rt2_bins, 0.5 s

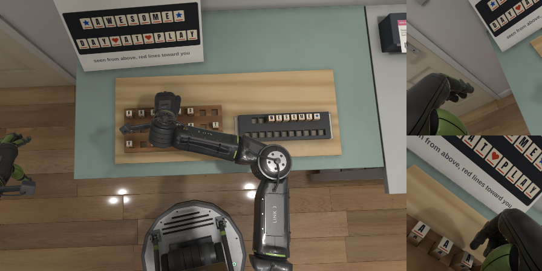R 584 -48 69, 0 0 -100, 99 -17 0, 16, tips 15 24 125, 15 68 126, 7 43 74, -10 40 66, -21 39 60. L 481 314 244, 0 0 -100, -100 0 0, 96, tips 15 12 123, 21 -106 124, 4 -106 125, -13 -107 122, -28 -104 102. Base. Camera 329 -125 1060, 15 -3 -99, -20 -98 -1

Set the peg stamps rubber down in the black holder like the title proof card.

0 128 128 118 128 128 128 255 128 134 128 129 121 128 128 128 128 128 128 128 128 128 128 128 128 128 128 128 128 0 128 128 128 128 128 128 128 128 128 128 128 128 128 128 128 128 128 128
